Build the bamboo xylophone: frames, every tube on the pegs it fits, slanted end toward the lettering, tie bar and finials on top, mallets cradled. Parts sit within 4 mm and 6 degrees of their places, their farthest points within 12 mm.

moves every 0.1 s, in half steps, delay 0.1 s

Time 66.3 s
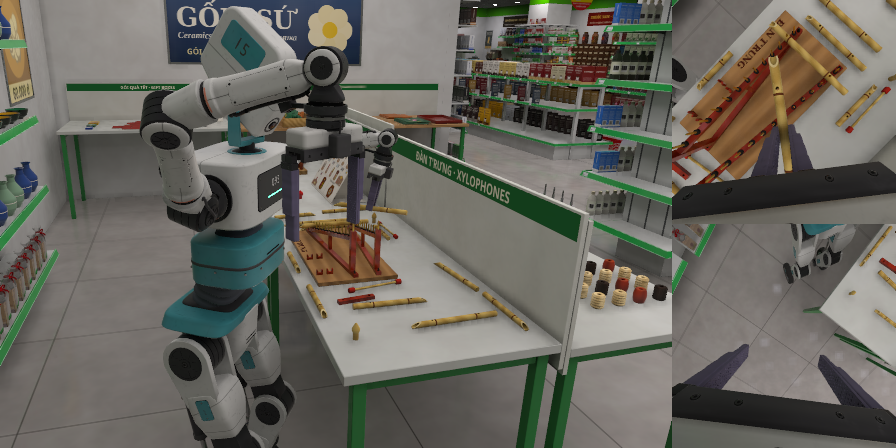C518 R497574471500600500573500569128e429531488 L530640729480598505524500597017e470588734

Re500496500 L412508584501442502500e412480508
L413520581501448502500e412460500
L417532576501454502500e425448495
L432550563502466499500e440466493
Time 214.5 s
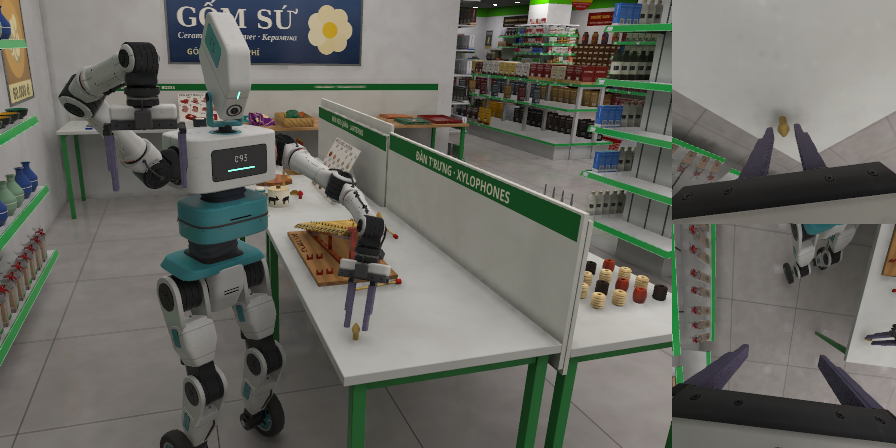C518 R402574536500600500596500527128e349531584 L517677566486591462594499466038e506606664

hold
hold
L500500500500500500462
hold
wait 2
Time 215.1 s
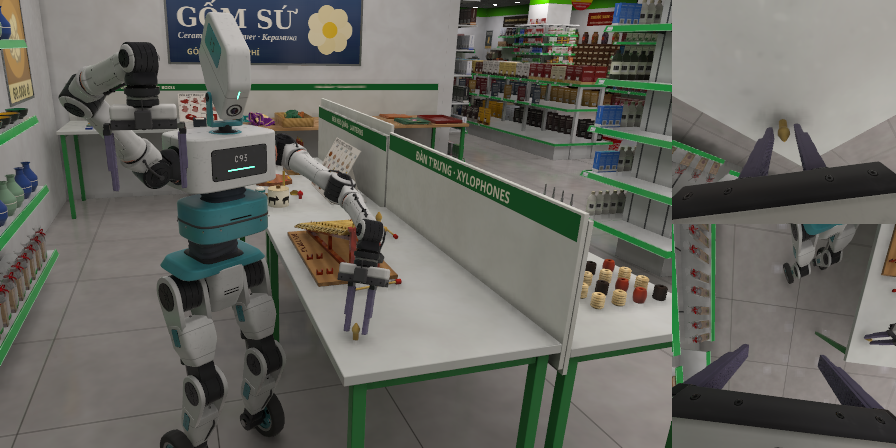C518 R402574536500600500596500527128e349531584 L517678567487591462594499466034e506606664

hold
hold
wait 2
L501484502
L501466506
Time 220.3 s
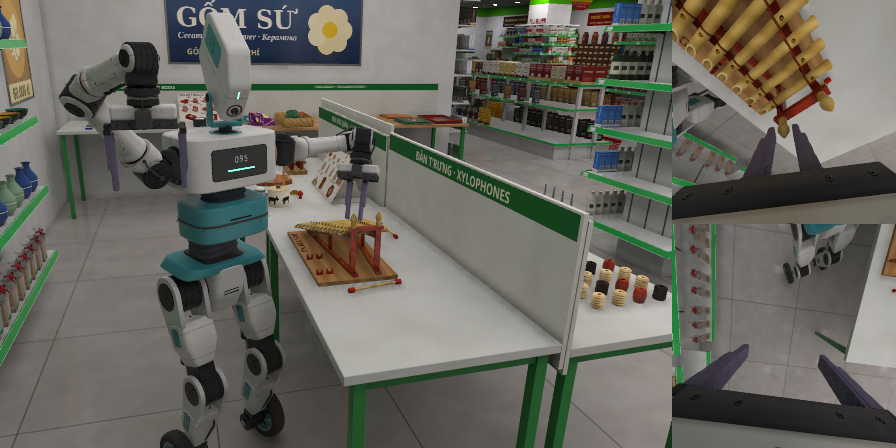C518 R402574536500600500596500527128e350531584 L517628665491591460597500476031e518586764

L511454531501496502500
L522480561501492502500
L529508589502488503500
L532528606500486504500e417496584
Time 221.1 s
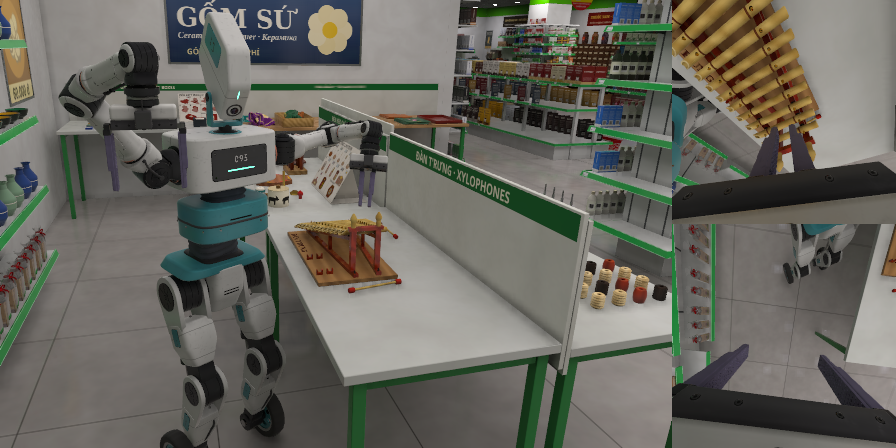C518 R402574536500600500596500527128e349531583 L530632702493591459600505493020e490583789

L537544610502486503500
L537544610502486503500e447500520
L535544611502486503500e461508513
L535542611502486503500
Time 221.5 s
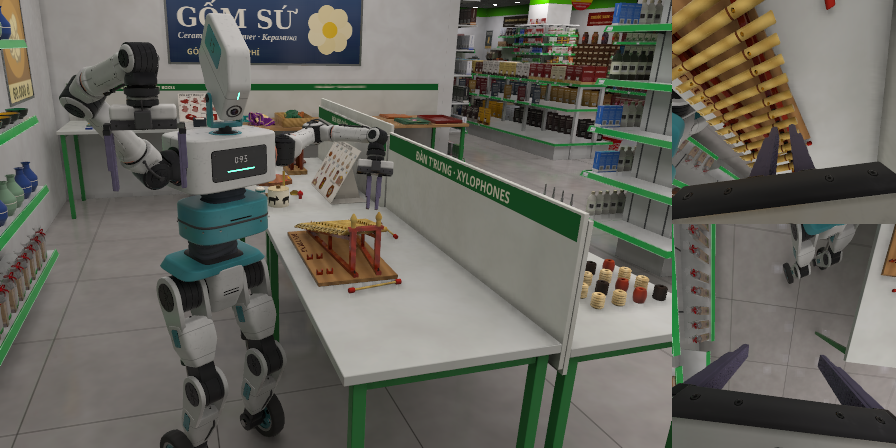C518 R402574536500600501596500527128e350531584 L538642727494591459600508503020e478583794

L537544610502484503500
L537546610502484503500
L539544609502486503500
L537542610502486503500
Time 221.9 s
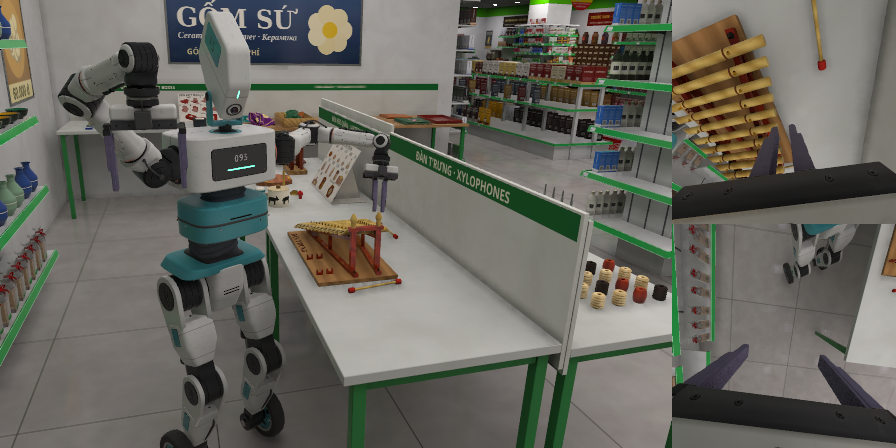C518 R402574535500600500596500527128e349530583 L546651751496591458598511514020e475584794

L537542610499486503500
L538546608499486503500
L537550603502486503500
L535554591502486503500
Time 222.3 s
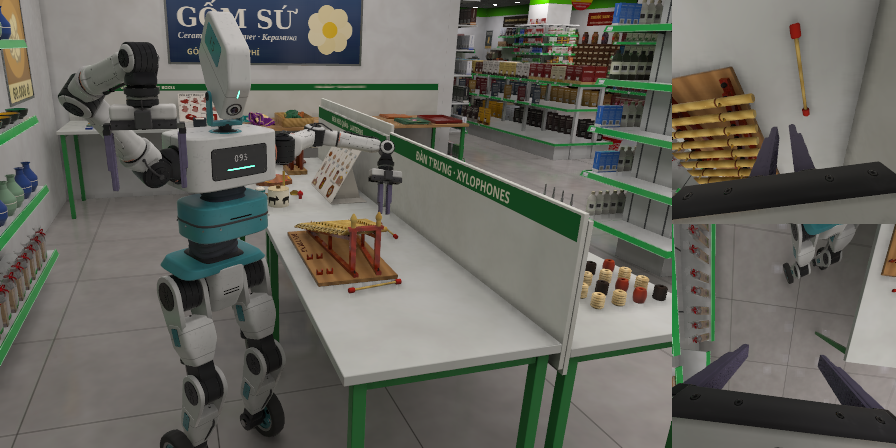C518 R402574536500600500596500527128e349530583 L554661775497590457596515524020e483586792

L527558574501490502500
L518550547502494499500
L512534521
L506518506
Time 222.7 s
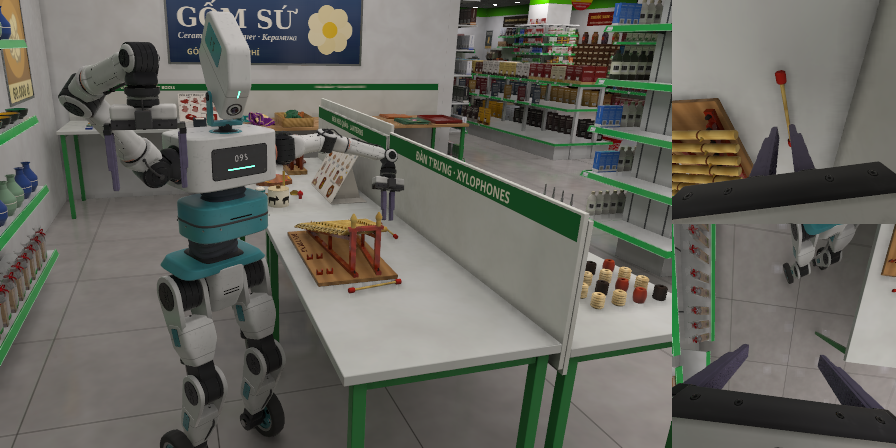C518 R402574536500600500596500527128e349530583 L557672786499590456594515529020e492590788

hold
hold
hold
L501508497501498502500
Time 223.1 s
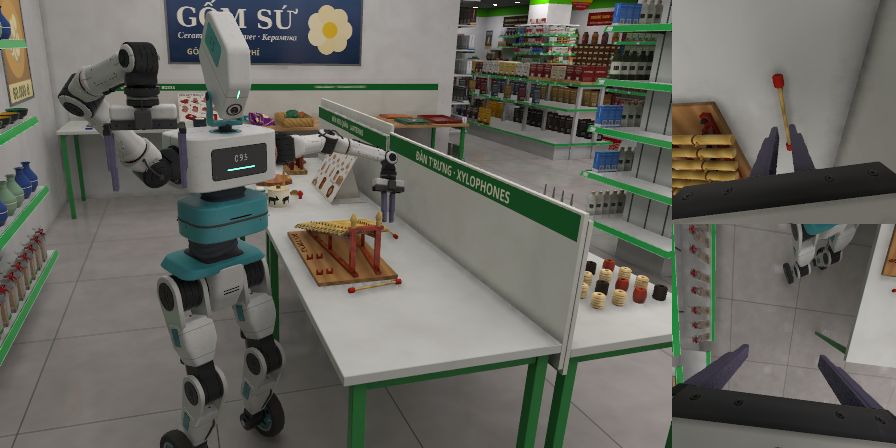C518 R402574536500600500596500527128e349530583 L558673787499590457594515530020e492590788

L501518495
L501528495
L501534497
L500528500
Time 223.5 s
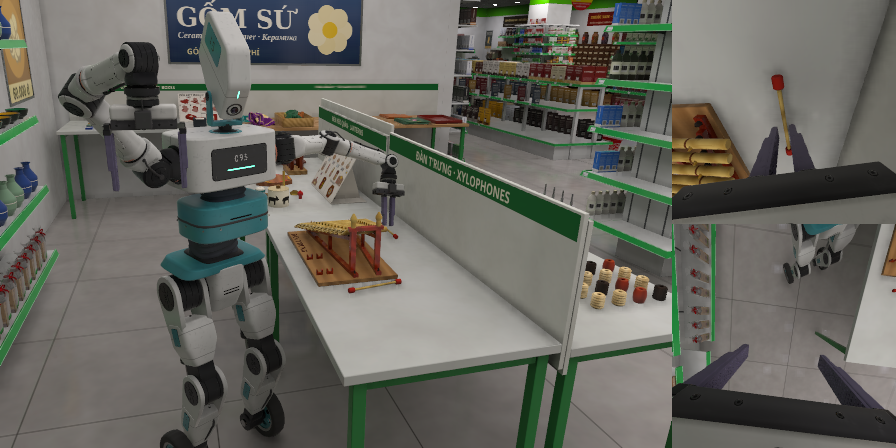C518 R402574536500600500596500527128e349530583 L558678786499590457594516530020e494592786

L500520500
hold
hold
hold
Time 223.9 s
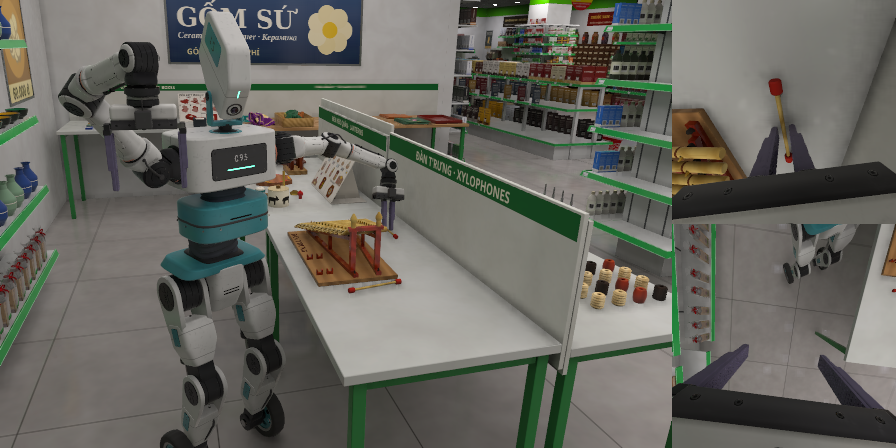C518 R402574536500600500596500527128e349530583 L558681786499590457594516530020e494593786

L500500500500500500481
hold
hold
hold
hold
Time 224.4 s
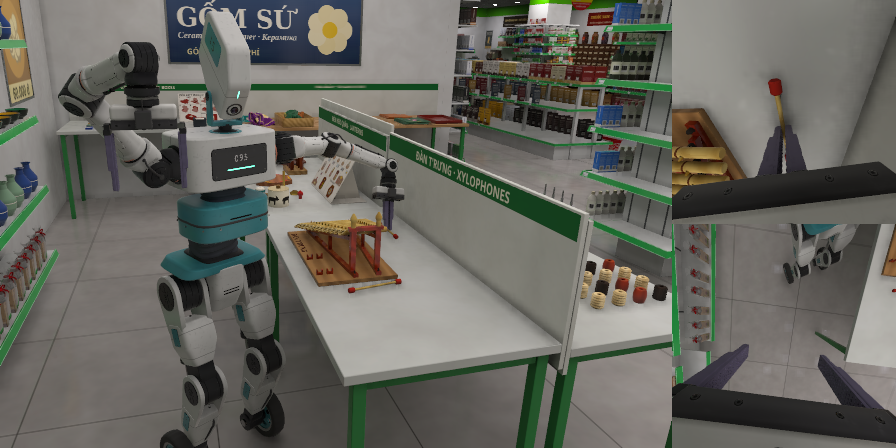C518 R402574536500600500596500527128e349530583 L558681786499590457594516530006e494593786

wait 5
L498502501
hold
hold
L498488501
L497468499
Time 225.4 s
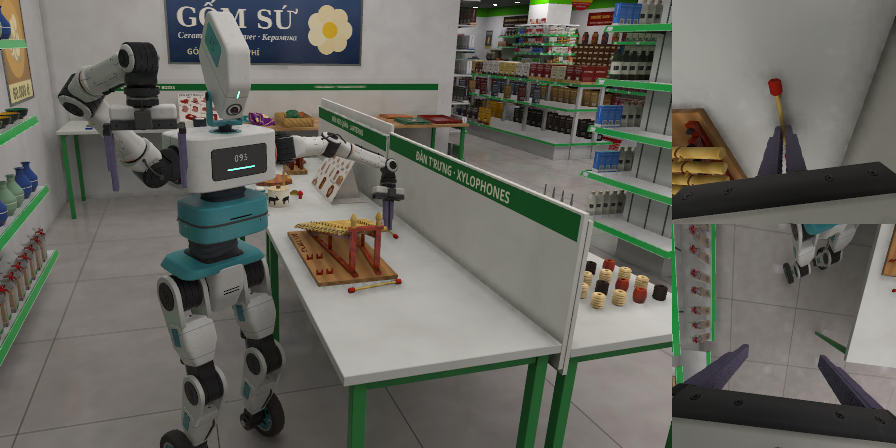C518 R402574536500600500596500527128e349530583 L558680786499590457594516530006e494593786

L493438488498500501500
L484414472
L471406450
L459410429
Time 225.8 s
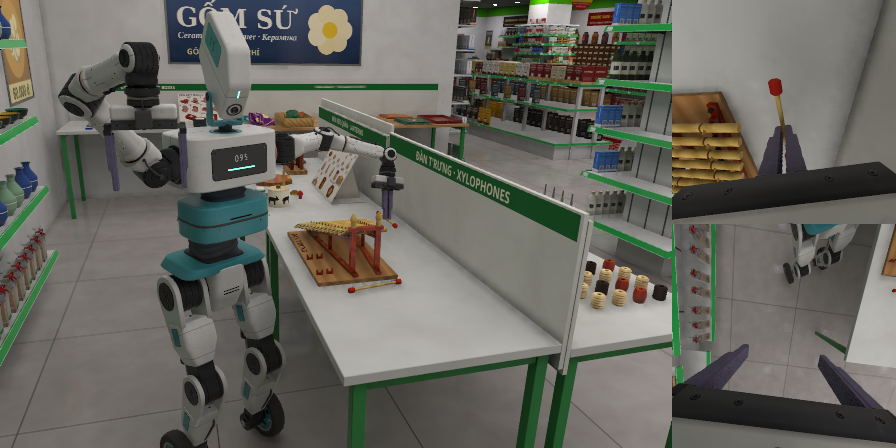C518 R402574536500600500596500527128e349530583 L554663780499591458594516531006e483586792

L450422415e430480523
L444432405497502502500
L441442400
L438450398498504504500
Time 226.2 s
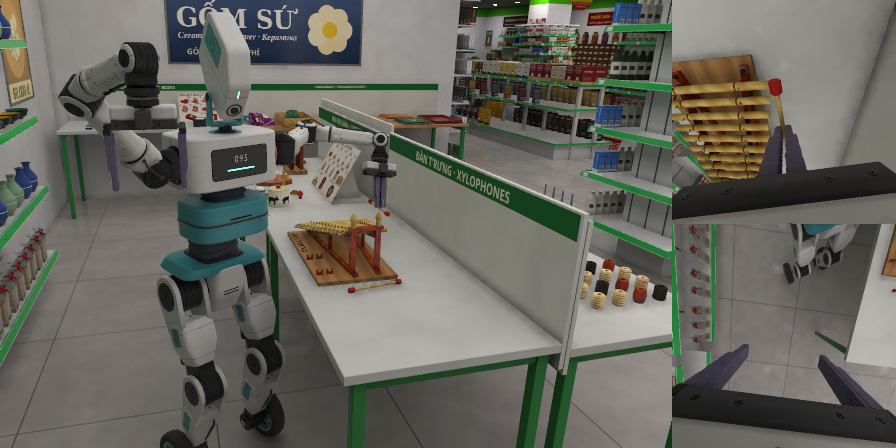C518 R402574536500600500596500527128e349531584 L543648761499591458594515530006e469581796

L434456395498522504500
L434460395498544504500
L433464398496560505500
L432468401496570505500
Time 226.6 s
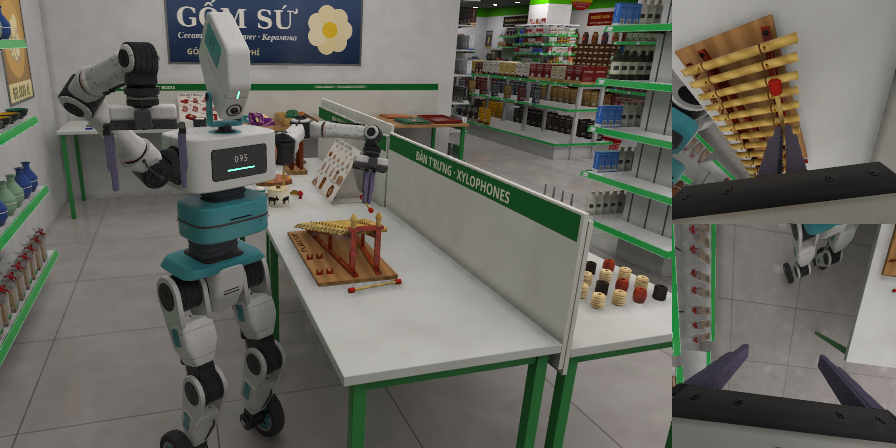C518 R402574536500600500596500527128e349531584 L528639738485591460599517503006e469579795

L436472410498574504500e568514486
L442476421499574503500
L450478430498574501500
L451482436499572503500
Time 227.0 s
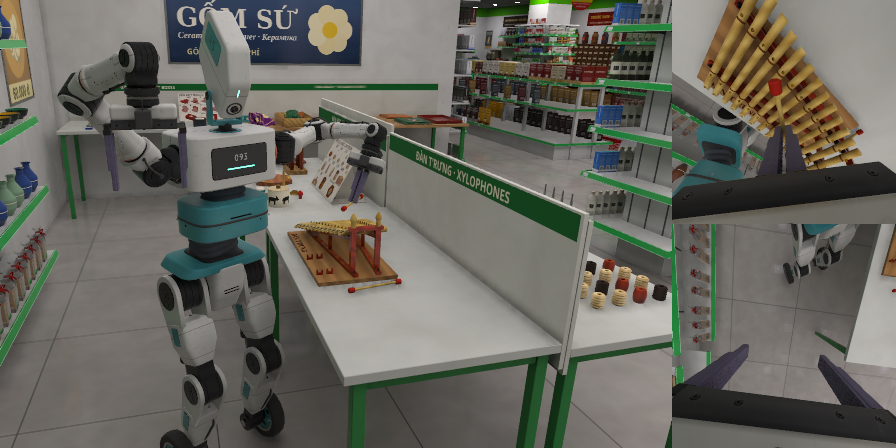C518 R402574536500600500596500527128e349530583 L515633721465590475584518449006e486581791

L457482442499572503500
L460484447501572502500
L463488452500572500500e589518434
L466490455500572500500
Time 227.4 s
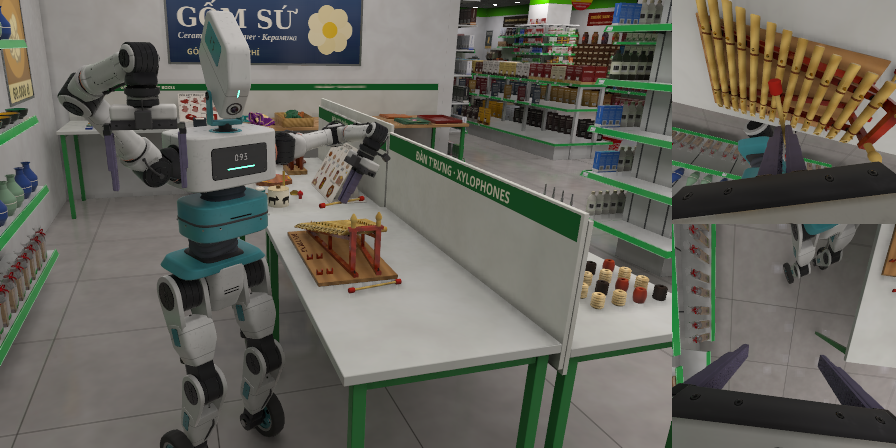C518 R402574536500600500596500527128e349530583 L506630709457590498545520413006e506583778

L469490455501572502500
L473492458501572502500
L474498460501572502500
Re500502500 L475500461500570500500e554492406
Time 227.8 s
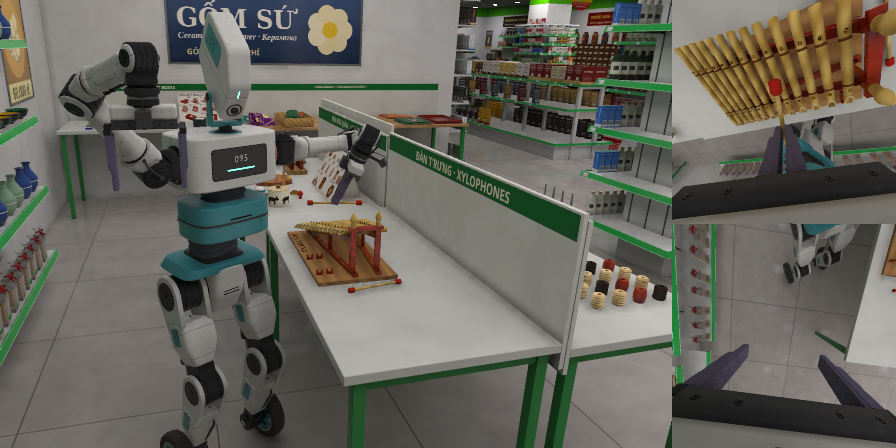C518 R402574536500600500596500527128e349531584 L500628700462590522491521403006e523586758

L478504462500572500500e543478407
L482508462500572500500e535472405
L482518462500572500500e527474403
L481526460498570501500e517470407
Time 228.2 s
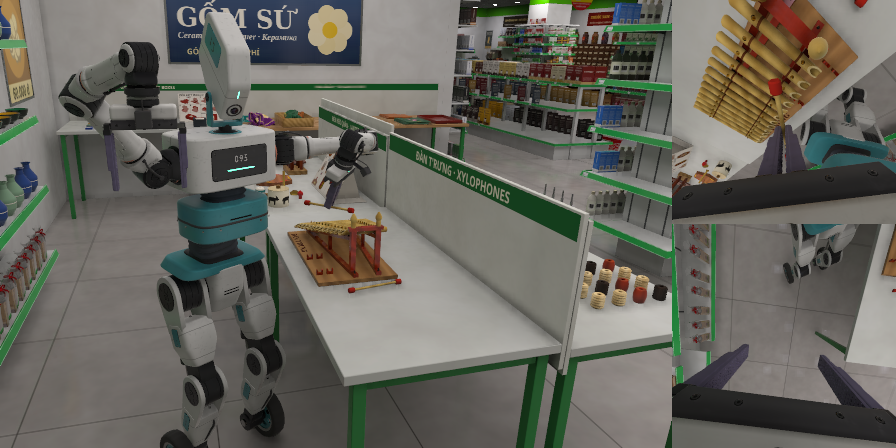C518 R402574536500600500596500527128e349531584 L496630692480589540441522422006e531581736

L481546460500570500500e511466408
L484566461500568500500e504468407
L488592468498558501500e496474419
L493612476497542499500e496508430
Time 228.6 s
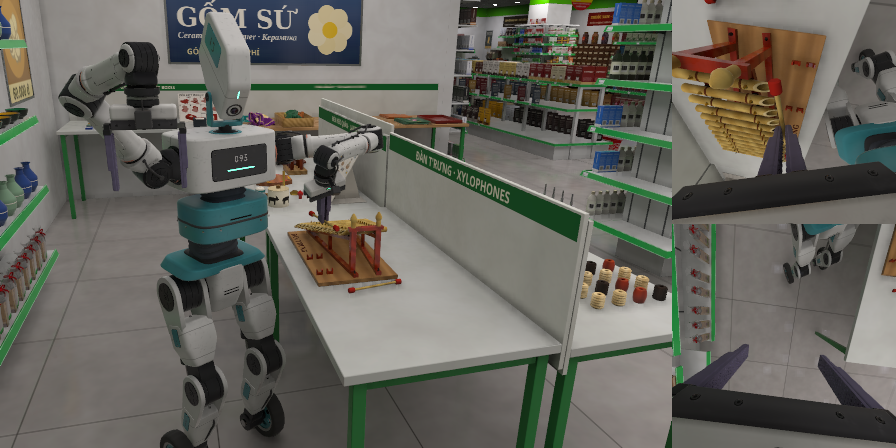C518 R402574535500600500596500527128e349531584 L492645683502589546411522461006e531574715

L495614484497524499500e500538449
L497604490497512499500e502546468
L500576496497506499500
L499546498
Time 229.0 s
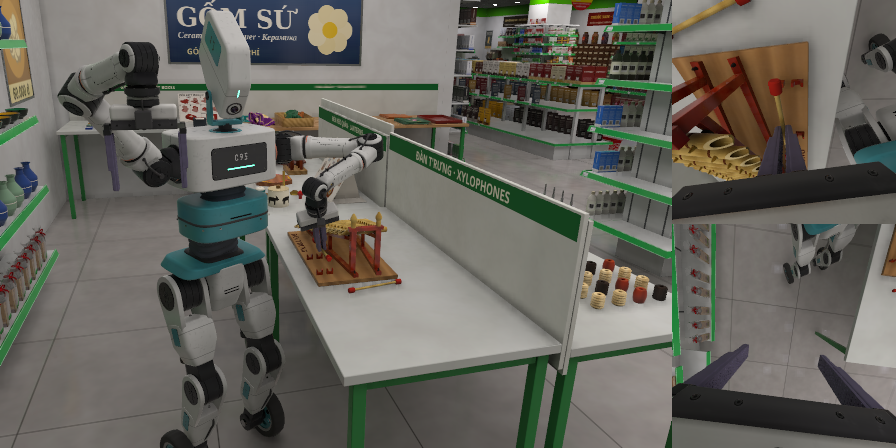C518 R402574536500600500596500527128e349530583 L491667681508589545406523473006e531583706

L500520500498500501500
L500504500
hold
hold
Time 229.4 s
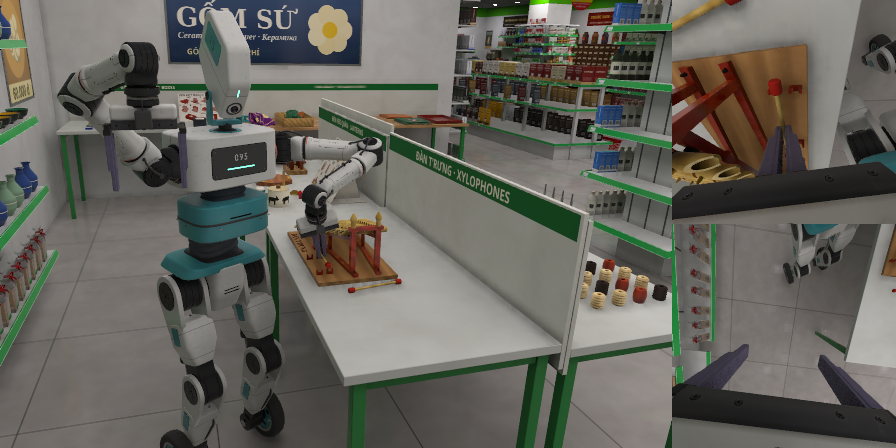C518 R402574536500600500596500527128e349530583 L491669681508589544406522473006e531584706

hold
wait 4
Re505508501 L507506505
L514514508
L512520509
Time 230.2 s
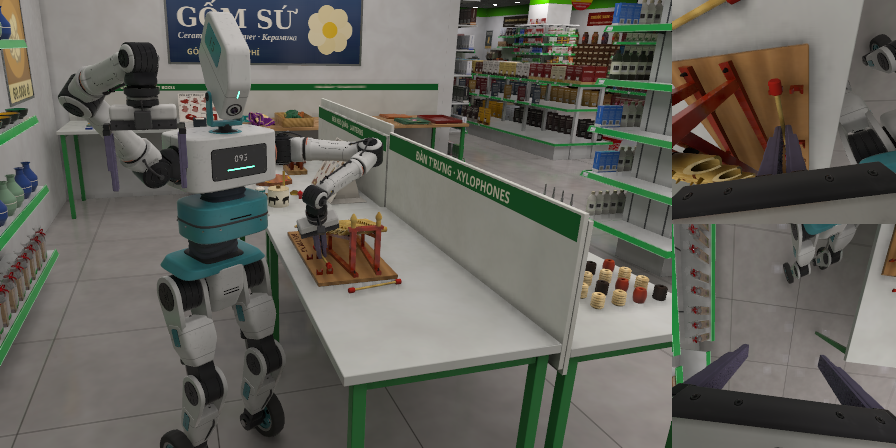C518 R402575536500600500596500527128e350531584 L493671682508589544406522473006e532586708

L507526505
L502524503
L500518500
L500510500
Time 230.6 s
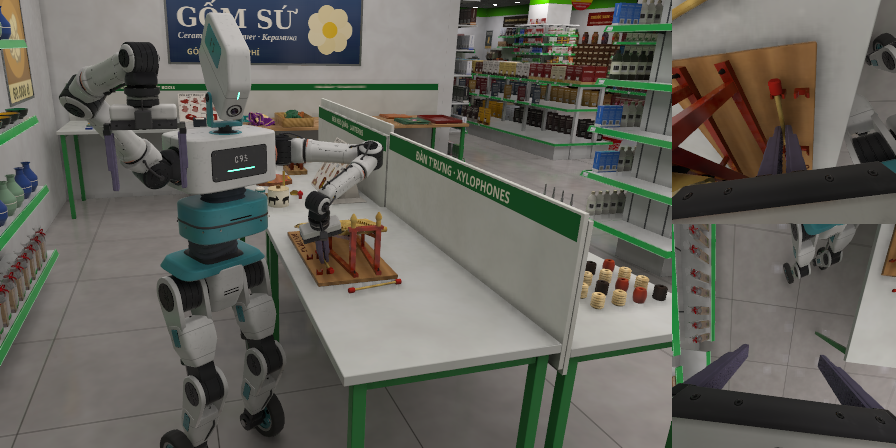C518 R402574536500600500596500527128e350531584 L494675683508589545406522473006e532588708

hold
hold
hold
L500500500501500502510
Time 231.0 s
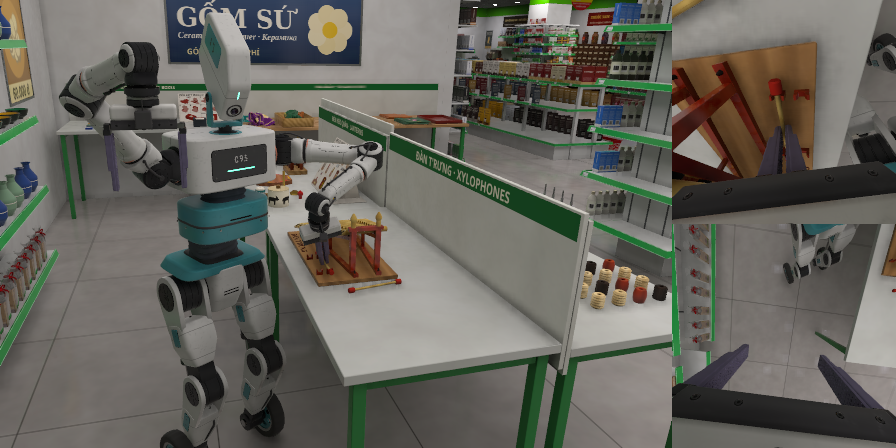C518 R402574536500600500596500527128e350531584 L494676683508589544406522473006e532588708

L500500500501500502509
L500500500500500500500
hold
hold
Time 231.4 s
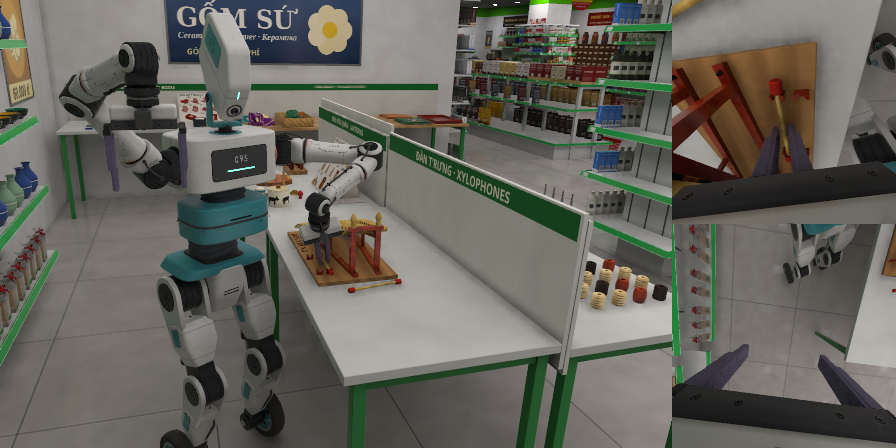C518 R402574536500600500596500527128e350531584 L494676683508589545406522473016e532588708

hold
hold
hold
L497474488500500500504
L496448474
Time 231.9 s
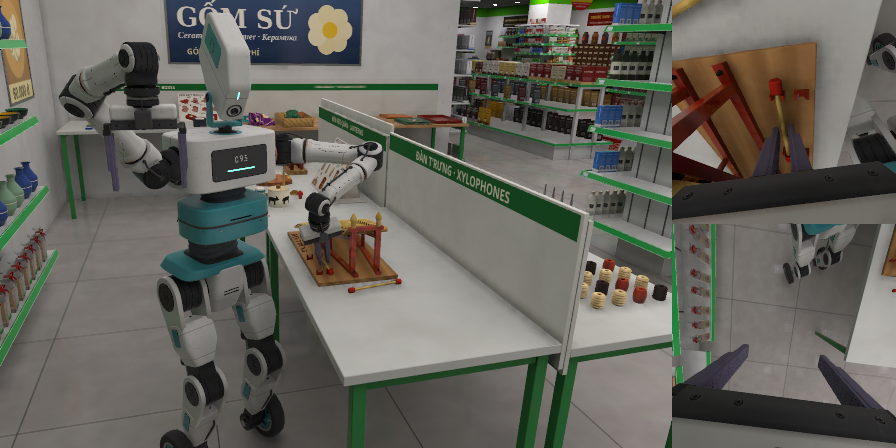C518 R402574536500600500596500527128e350531584 L494674682508589545406522473015e532587707

L495426473
L497410479500498500500
L501392486500494500500e497438511
L508380490500488500500e491422517
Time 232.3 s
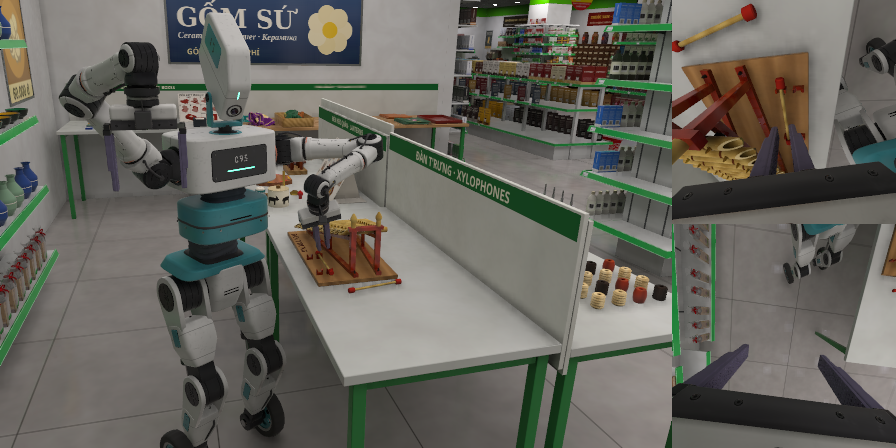C518 R402574536500600500596500527128e350531584 L493654677507590544407522471019e531577707

L516376488498478501500e488414530
L527380482497466499500e482412536
L541392471495448499500e482434536
L557406459494432497500e491468533
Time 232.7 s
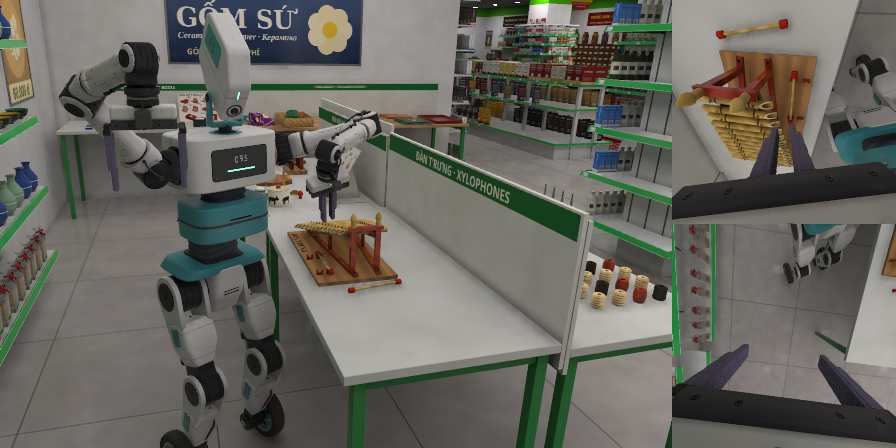C518 R402574536500600500596500527128e350531584 L499628672496591541418521447019e528560715

L567436452493420495500
L574466448493414495500
L577494446493412492500
L579518445494412490500e503508501
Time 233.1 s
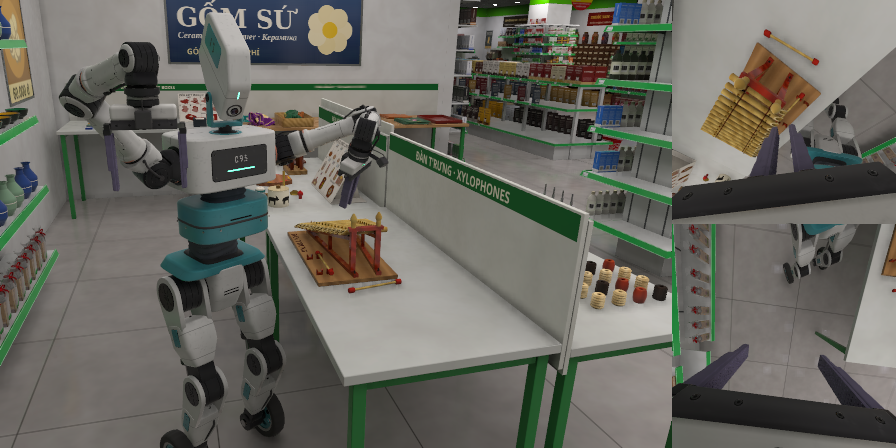C518 R402574536500600500596500527128e350531584 L514619661477593527466518408019e528560718

L578550447496416489500e504514500
L573578450497422488500e509526495
L562604459498436489500e512540493
L547618470498452492500e512544493
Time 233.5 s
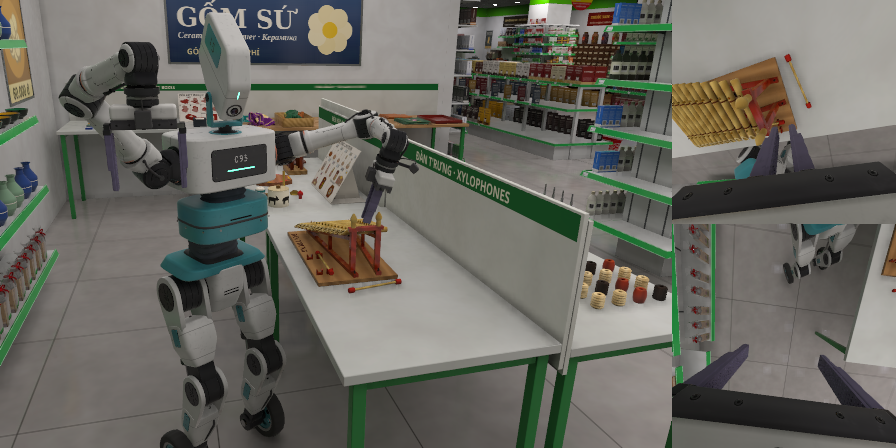C518 R402574536500600500596500527128e350531584 L529634651473596511522517404019e530565716

L533628481499466494500e511548491
L522630487500478496500e509546483
L514624492500486496500
L507610496
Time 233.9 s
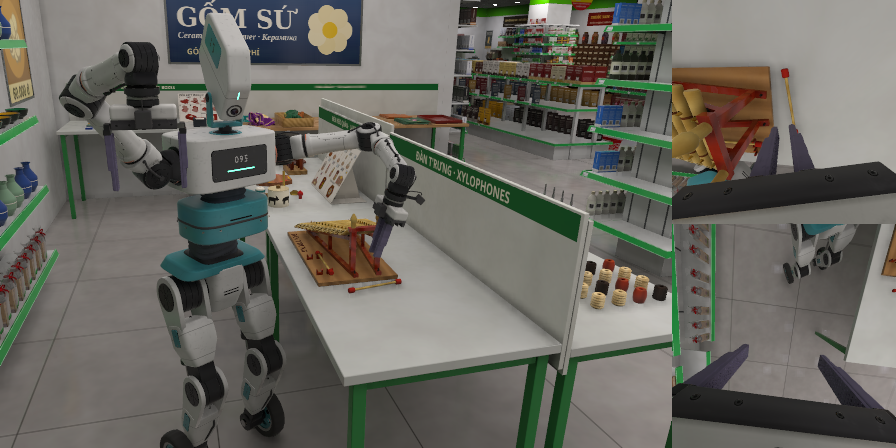C518 R402574536500600500596500527128e350531584 L534661647474596506541516410019e531575713

L503580498499498498500
L502548499499498498500
L500520500
hold
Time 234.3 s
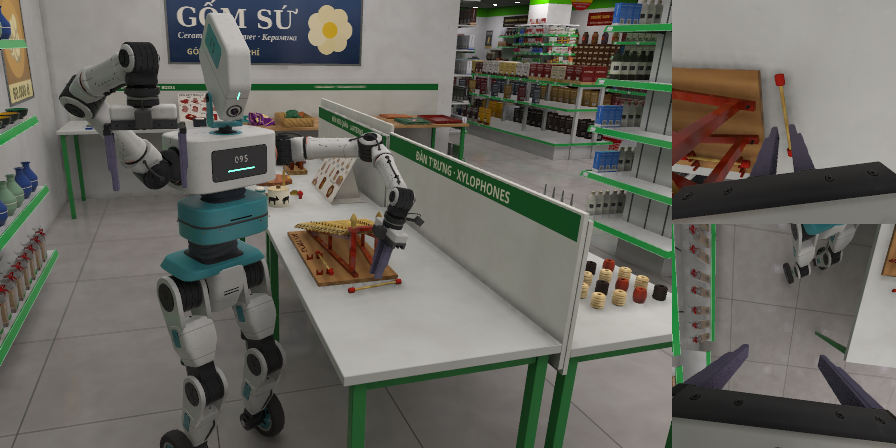C518 R402574536500600500596500527128e350531584 L535673647475597505542516411019e532581711

L500500500
hold
L500502500
L503510501
L504518500
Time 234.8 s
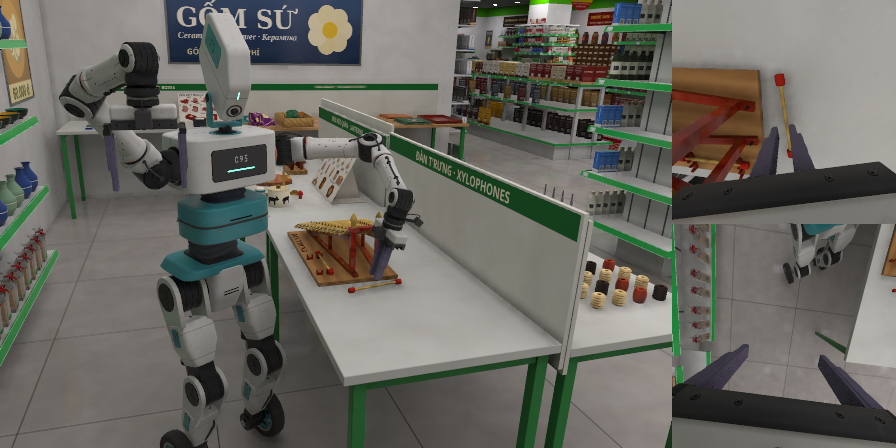C518 R402574536500600500596500527128e350531584 L535674647475597505542515411019e532582711

L502528499
L502536499
L500530500e500512488
L500520500e499504491
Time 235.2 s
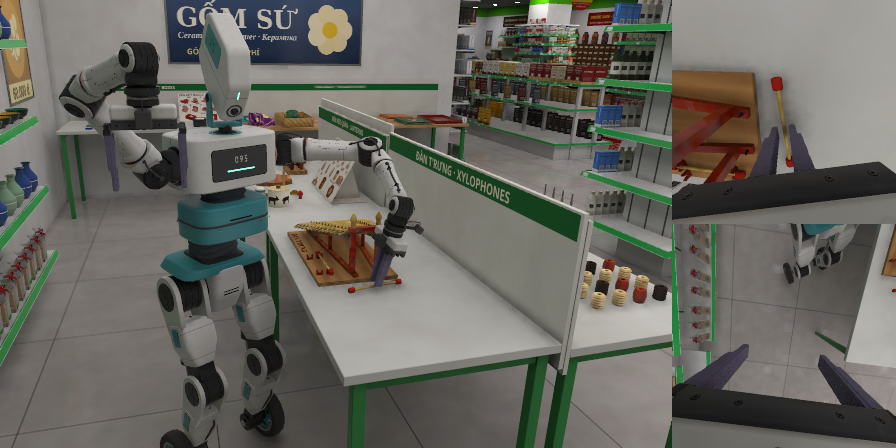C518 R402574536500600500596500527128e350531584 L535680647475597505542516411019e532585709

L500510500500500500500
hold
hold
L500500500500502500481
hold
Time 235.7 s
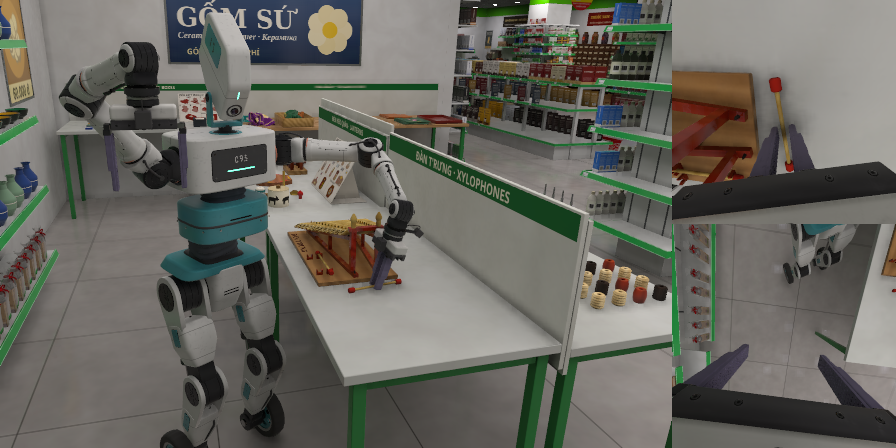C518 R402574536500600500596500527128e350531584 L535682647475597505542516411019e532585709

L500500500500500500500
hold
hold
hold
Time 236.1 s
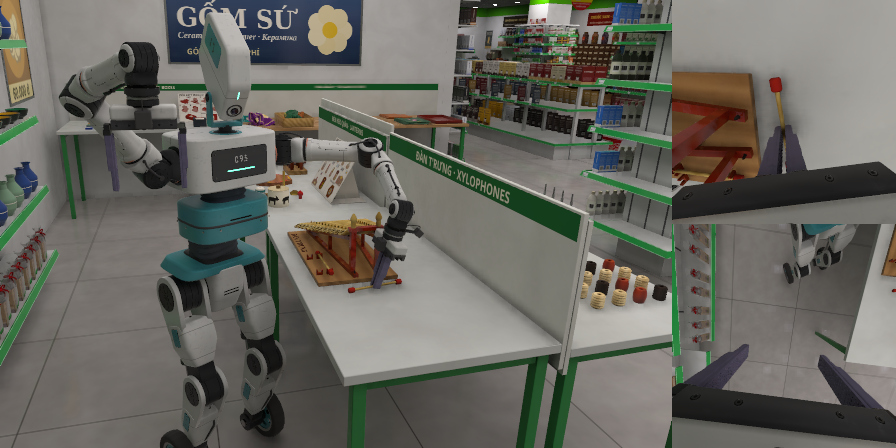C518 R402574536500600500596500527128e350531584 L535682647475597505542516410006e532585709

hold
hold
L500484500
L500462500
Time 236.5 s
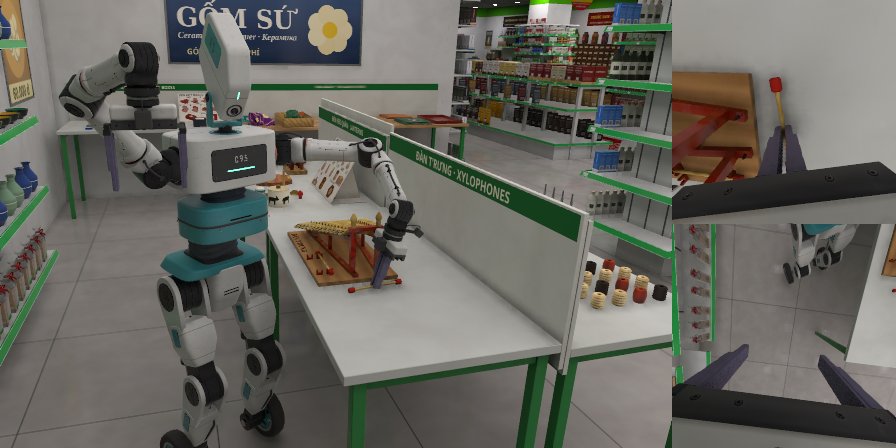C518 R402574536500600500596500527128e350531584 L535681647475597505542516410006e532585709

L500430500
L501402502e498454517
L498382501501502502500e496446516
L493374504501506502500e493444516
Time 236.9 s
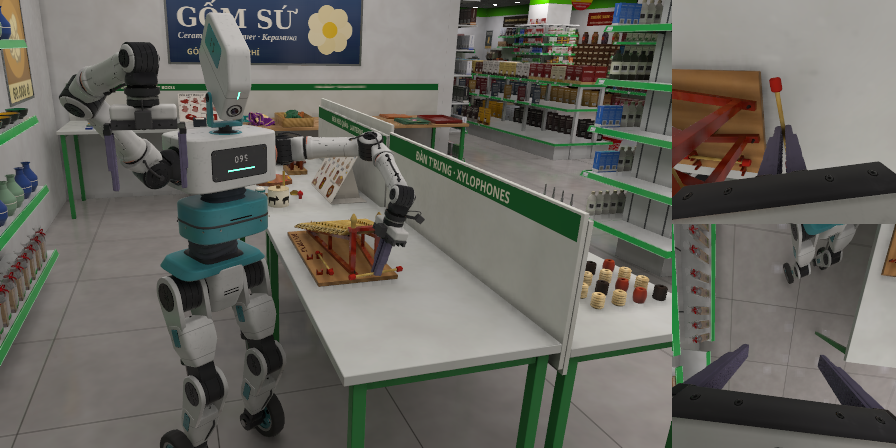C518 R402574536500600500596500527128e350531584 L536664647475597505542515410006e532576713

L484374509501512502500e490444515
L474376515503520501500
L462380522503534501500
L449390532503548501500
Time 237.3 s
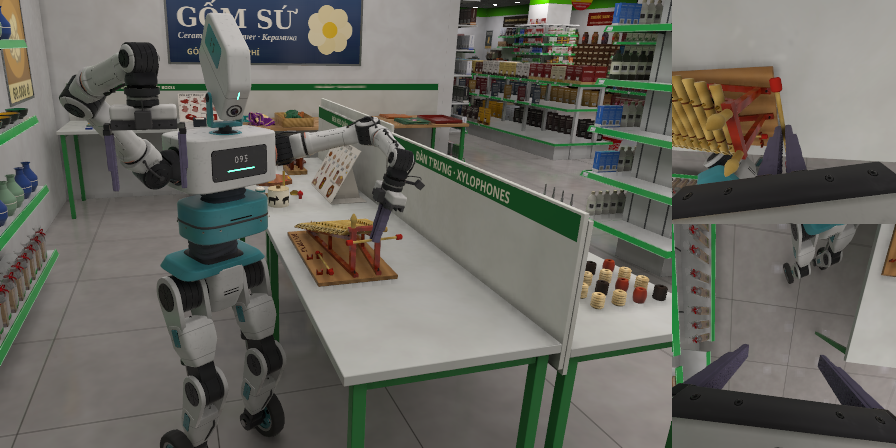C518 R402574536500600500596500527128e350531584 L531636649476597508530516406006e529564717

L435414543504560502500e488460514
L423438547504570502500e488466514
L420464549505574501500e491478512
L420484549504576500500e495488507
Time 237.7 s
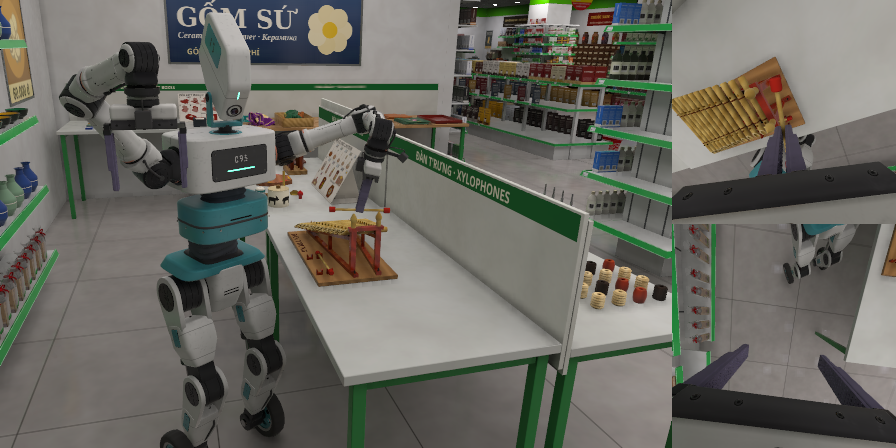C518 R402574536500600500596500527128e350531584 L517619659483596520484517403006e527557720

L420502549503576501500e497492506
L421520547503574501500e498496501
L422544546503574501500e501504490
L423564543503572501500e504510479
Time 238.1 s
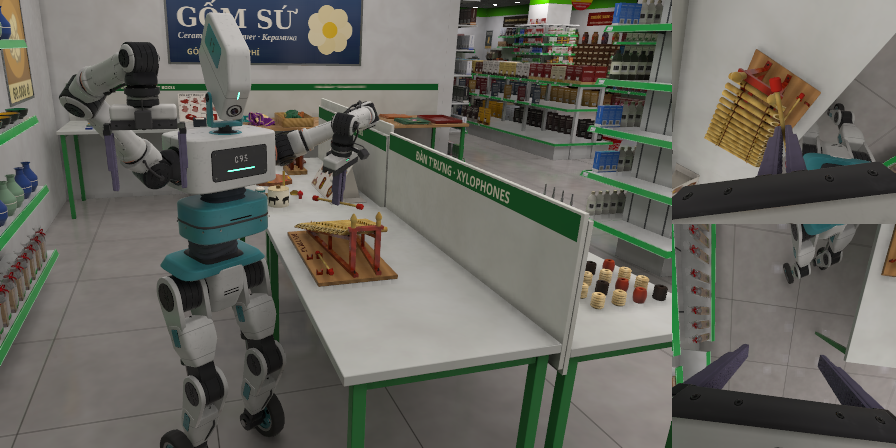C518 R402574536500600500596500527128e350531584 L500620669499596528434520427006e526556721

L433590537503562501500e509522467
L446608530503550501500e511534456
L461620521501538502500e512546449
L473624513499526503500e510554450
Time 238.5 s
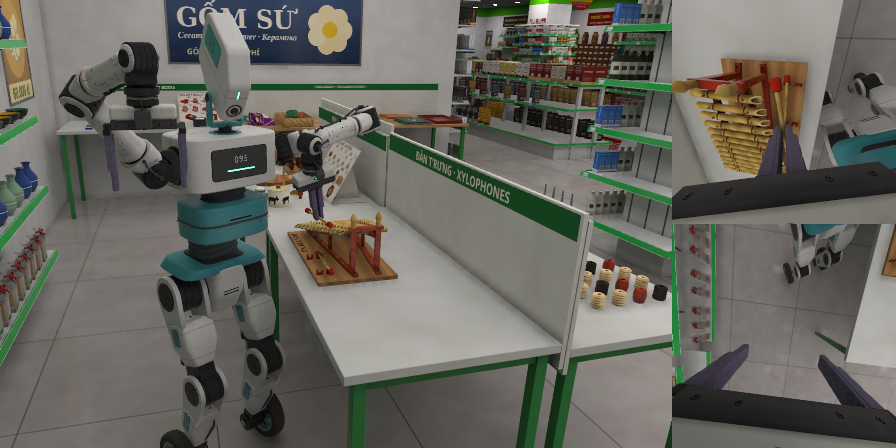C518 R402574536500600500596500527128e350531584 L487641677513595528410523463006e528563711

L482618508498516501500
L489606504498508501500
L494578501498504501500
L498548501
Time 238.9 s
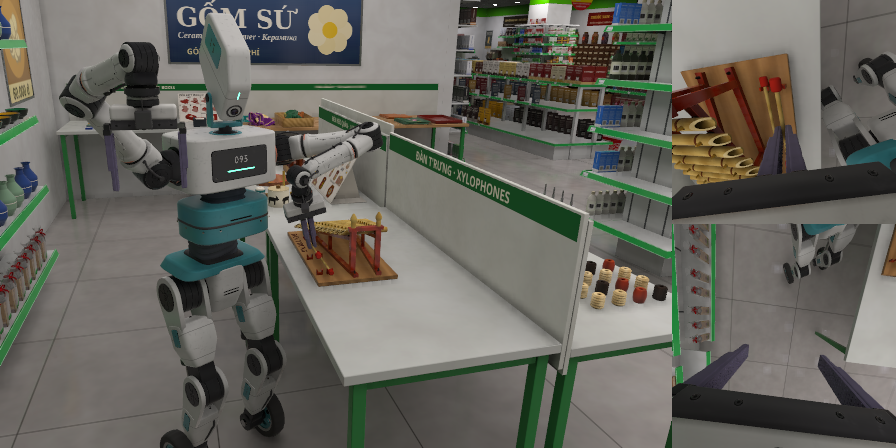C518 R402574536500600500596500527128e350531584 L483665679515595527406522473006e530575702

L500522500
hold
hold
hold
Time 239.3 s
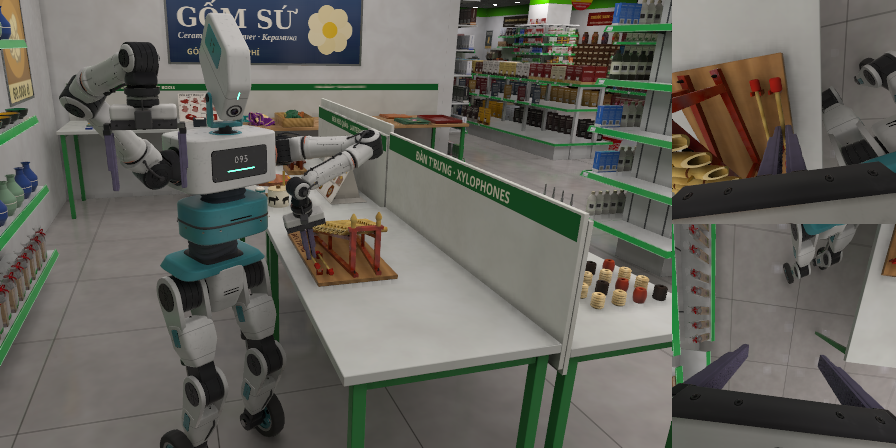C518 R402574536500600500596500527128e350531584 L483670679515595526406522474006e530577702

L508506502
L516514504
L515522505500498500500
L511526503
